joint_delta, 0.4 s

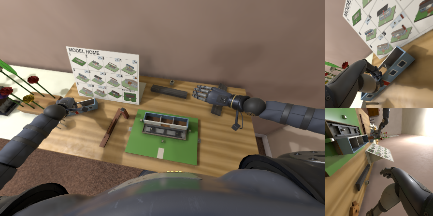R joints 21 82 -60 117 -136 -6 150, 469 -279 952, 73 5 -68, 17 95 25, 96, tips 15 -17 120, 21 110 121, 4 112 122, -13 112 119, -28 109 99. L joints 11 54 -28 93 12 -49 41, 542 463 847, 10 29 -95, -98 -13 -14, 0, tips 15 -40 124, 23 -54 125, 6 -54 126, -9 -40 58, -21 -39 52. Torso joints 783. Base. Camera 118 -8 1478, 51 -6 -86, -12 -99 0

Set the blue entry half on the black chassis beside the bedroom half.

Rt501499500l500500500 L503518508527520479495500t502480492i498509497m499510495r499499499l500499499
